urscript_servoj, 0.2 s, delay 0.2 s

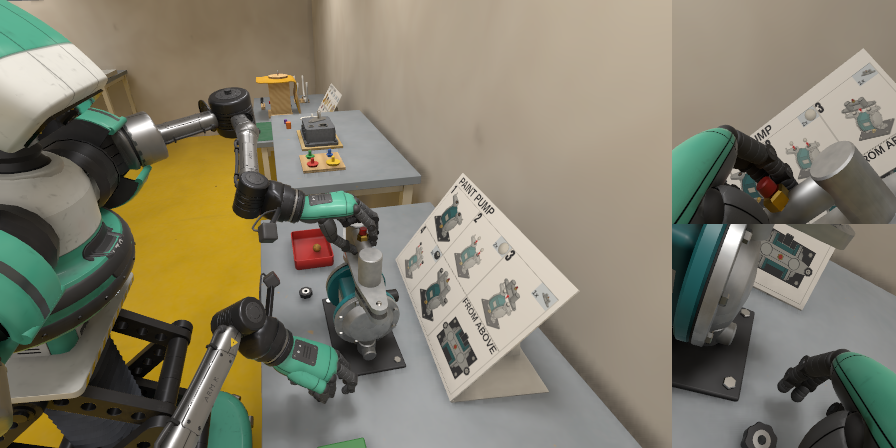R joints 51 56 -67 132 21 -85 91, 438 -144 811, 5 11 -99, 95 -30 1, 78, tips 15 0 125, 24 93 126, 7 93 126, -10 40 66, -21 39 60. L joints 108 30 -102 120 24 -82 98, 547 -8 1006, 53 -3 -85, -84 5 -53, 22, tips 16 -27 124, 23 -63 125, 6 -63 125, -10 -38 59, -21 -40 53. Torso joints 218. Base. Camera 403 -516 1386, 15 83 -54, 98 -19 -2
servoj([0.8877, 0.9788, -1.1773, 2.3005, 0.3727, -1.4794, 1.5842]) # right
rq_move(47) # right
set_thumb([0.015, 0.000, 0.125]) # right
set_index([0.024, 0.093, 0.126]) # right
set_middle([0.007, 0.093, 0.126]) # right
set_ring([-0.010, 0.040, 0.066]) # right
set_little([-0.021, 0.039, 0.060]) # right
servoj([1.8906, 0.5173, -1.7768, 2.0891, 0.4103, -1.4389, 1.7064]) # left
rq_move(198) # left
set_thumb([0.016, -0.027, 0.124]) # left
set_index([0.023, -0.063, 0.125]) # left
set_middle([0.006, -0.063, 0.125]) # left
set_ring([-0.010, -0.038, 0.059]) # left
set_little([-0.021, -0.040, 0.053]) # left
set_torso([0.218])
set_base([0.000, 0.000, 0.0000])

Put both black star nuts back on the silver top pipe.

servoj([0.8889, 0.9799, -1.1759, 2.3039, 0.3738, -1.4817, 1.5844]) # right
servoj([1.8895, 0.5107, -1.8052, 2.0898, 0.3923, -1.4360, 1.7330]) # left
rq_move(237) # left
set_thumb([0.018, -0.053, 0.115]) # left
set_index([0.021, -0.050, 0.120]) # left
set_middle([0.005, -0.050, 0.119]) # left
set_base([0.000, 0.000, 0.0003])
